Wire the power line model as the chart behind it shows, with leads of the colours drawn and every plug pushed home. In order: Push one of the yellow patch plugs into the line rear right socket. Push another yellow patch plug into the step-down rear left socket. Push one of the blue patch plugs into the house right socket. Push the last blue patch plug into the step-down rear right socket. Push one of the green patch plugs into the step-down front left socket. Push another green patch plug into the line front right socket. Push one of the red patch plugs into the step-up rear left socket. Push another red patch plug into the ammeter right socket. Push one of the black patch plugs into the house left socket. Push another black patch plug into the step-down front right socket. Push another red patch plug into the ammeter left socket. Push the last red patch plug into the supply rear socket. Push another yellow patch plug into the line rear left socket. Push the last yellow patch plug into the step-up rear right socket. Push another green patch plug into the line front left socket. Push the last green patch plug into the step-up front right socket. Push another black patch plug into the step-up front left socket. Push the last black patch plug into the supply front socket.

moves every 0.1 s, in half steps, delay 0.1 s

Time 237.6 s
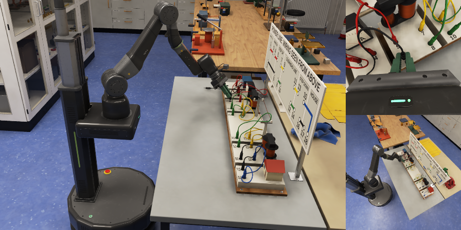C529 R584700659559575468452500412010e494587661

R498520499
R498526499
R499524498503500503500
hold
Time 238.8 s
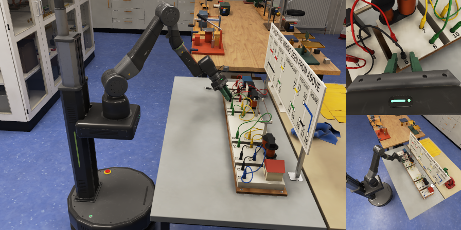C529 R584701659558575468452500412030e495588661

R491476505500498500500
R480454510
R468428518
R458412529500502500500
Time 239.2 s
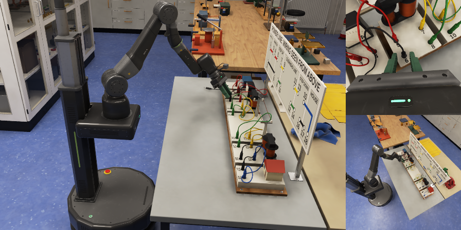C529 R582697661558575469453500412030e491585661

R450406543503506503500
R447410555511512509500
R443428562520520517500
R441450565527524528500
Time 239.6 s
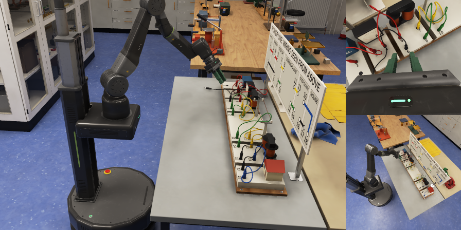C529 R571676671553579470448503415030e472574662

R441476565531524537500
R443492564535522544500
R448504559537518548500
R453508553539514549500
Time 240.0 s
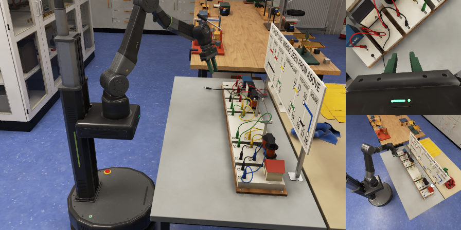C529 R561671683530594481435505424030e469573663

R457508548541512549500
R462508542541510549500
R466510535540506545500
R471508529538504539500
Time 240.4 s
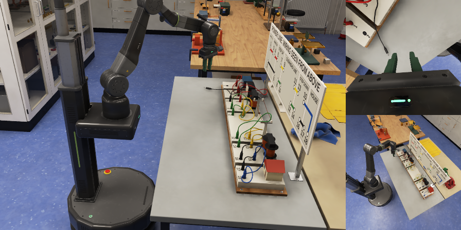C529 R551673695491599512427502432030e477576662

R477504521530502531500
R485502515521500523500
R491502507512500513500
hold
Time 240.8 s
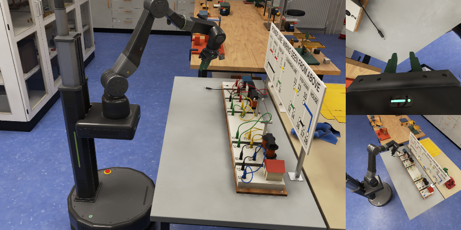C529 R547674700472591530426500432030e482579661

hold
hold
hold
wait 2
R497500497
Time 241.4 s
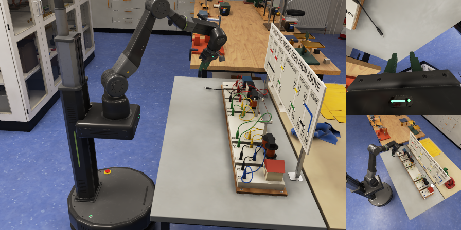C529 R547674700471591531426500433030e483579661

hold
hold
hold
R506514513501496504500
R516534529504492507500
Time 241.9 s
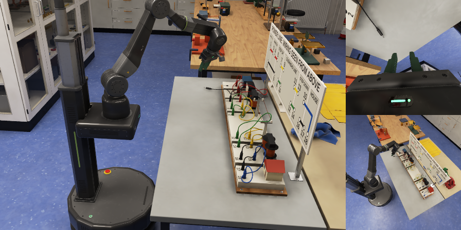C529 R547675700471591531426500433030e482579660

R530560548507486510500
R537576558510482512500
R540586566512480513500
R539582564514480513500
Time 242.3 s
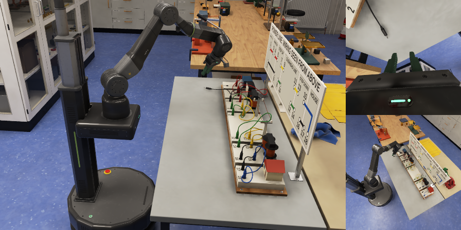C529 R553686709462587532433498426030e495591668

R531566551511484509500
R521546536507488504500
R507522517506494500500
hold
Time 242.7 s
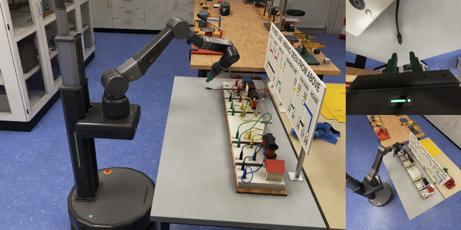C529 R560701720452581532443499418030e508609676

hold
R499498498
R499502498
R499522498500504500500
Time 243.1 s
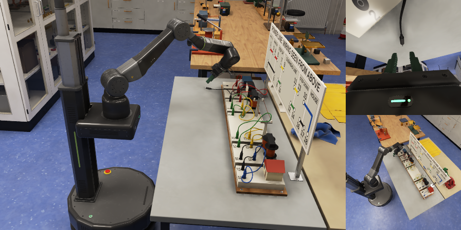C529 R560702721452581534443500418030e509610677

R499542498500506500500
R498550501
R498542501500502500500
R498528499
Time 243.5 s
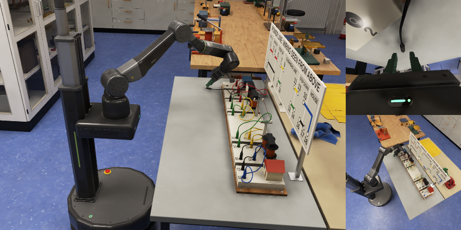C529 R560709721452581535441500419030e511614677

R499518498
hold
hold
R498500499499500498470
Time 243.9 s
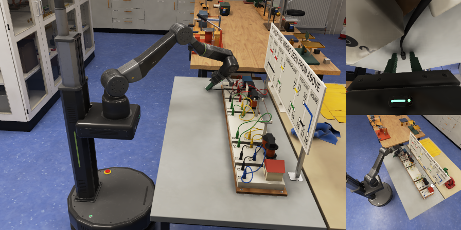C529 R560714721452581535441500419030e512616678

hold
hold
hold
hold
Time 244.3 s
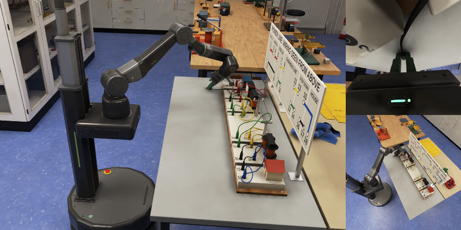C529 R560714721453581535441500419011e512616678

hold
R501480498499500498500
R503460497496500495500
R505440496486502481500
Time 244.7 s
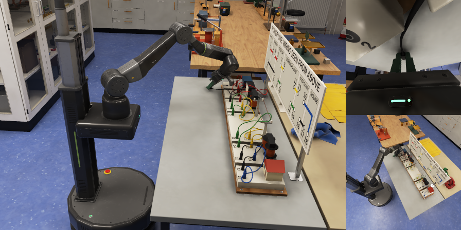C529 R561710721454582534441500419010e511613678

R505432496474502468500
R507428496470500459500
R511430495468498453500
R515434494467496451500
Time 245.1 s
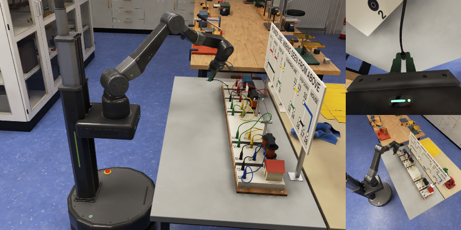C529 R563698721475595519440500420010e501602679

R517438493469494449500
R521446494473492448500
R525452493474490447500
R528460490474486447500
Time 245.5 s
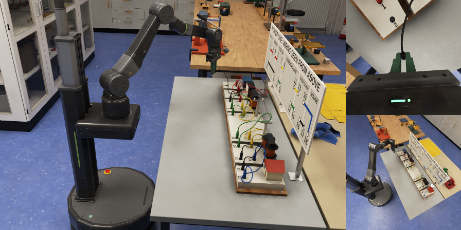C529 R567686719511599497445504417010e487591681

R532466489475482449500
R538476487476478451500
R544484485477476450500
R548492484481472455500
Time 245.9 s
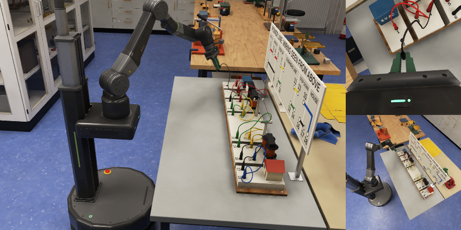C529 R575680717547587484458506409010e479586682

R548500484483470461500
R549518482487468468500
R545534481489470476500
R532544487492474486500
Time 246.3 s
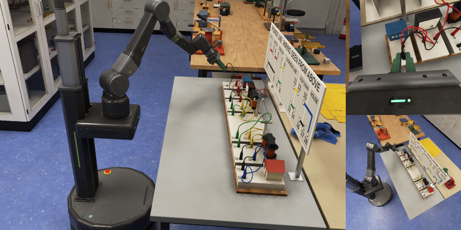C529 R585681714571569488480503402010e481587681

R519548493494480493500
R507548494497488497500
R501542496
R499524496
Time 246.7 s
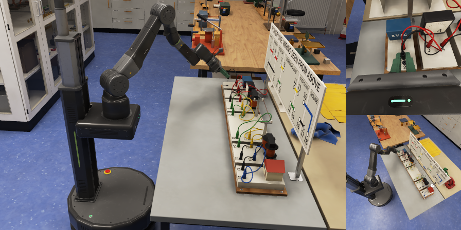C529 R589691713575565494492500400010e489591679

hold
hold
R498498499
R498500499
R498508499
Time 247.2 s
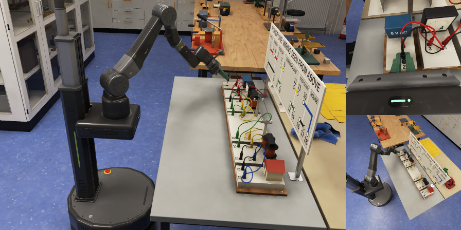C529 R589693713575565494493500400010e490592679

R498514499
R498514499
R498510499
R498508499
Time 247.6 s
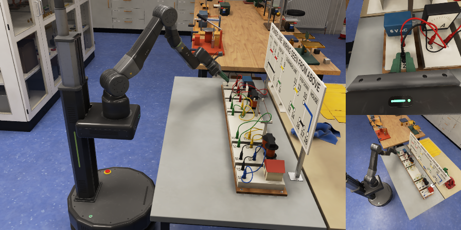C529 R589696713575565494492500400010e492594680

R498506499
R498506499
R499508496
R499512498501500502500
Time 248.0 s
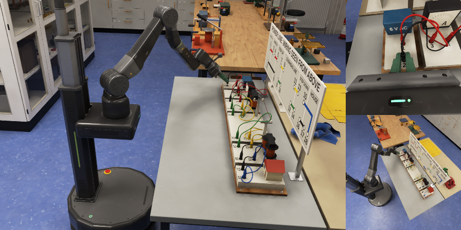C529 R589698713575565494492500400010e492595680

R499514498
R499518498501500502500
R499516498501500502500
R499522498
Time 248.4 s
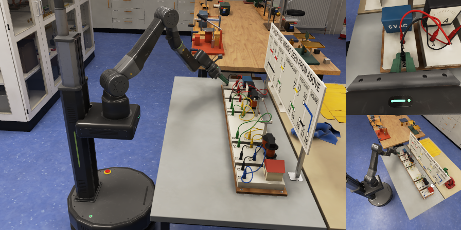C529 R589700713575566494492500400010e494596681

R499526498
R499526498
hold
hold
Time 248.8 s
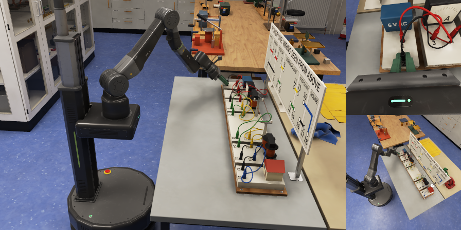C529 R589702713576565494492500400010e495597681

R499508498
R499500498501500504520
R499498498
hold
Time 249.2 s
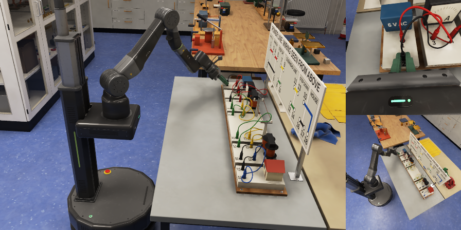C529 R589702713575566494492500400010e494597681

hold
hold
hold
R495494497
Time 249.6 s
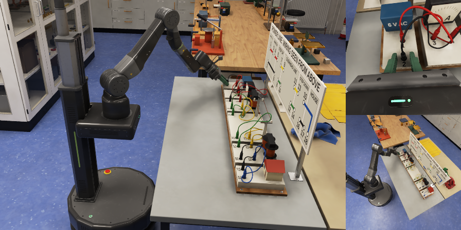C529 R589702713575566494492500400030e494597681

R487480498
R475460501
R457432502
R440414502500500500540
